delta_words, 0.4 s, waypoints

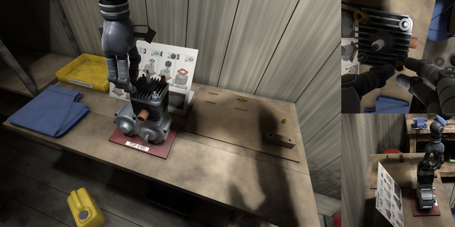R -120 303 405, -1 100 0, -25 0 -97, 8, tips 0 -17 176, 15 19 178, -15 7 175. Base. Camera 607, 0 74 68, 100 0 0

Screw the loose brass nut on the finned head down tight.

R right 1 near 7 ccw 48 open 2t500500501i500496500m500506503
